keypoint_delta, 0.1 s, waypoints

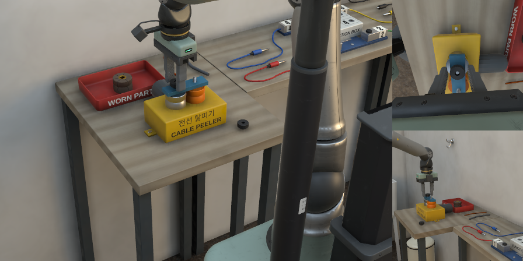R -41 786 1305, 0 100 0, -55 0 83, 38. Camera 911, 1 58 82, 100 -1 0

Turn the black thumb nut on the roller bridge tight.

R500500500513500510489500490
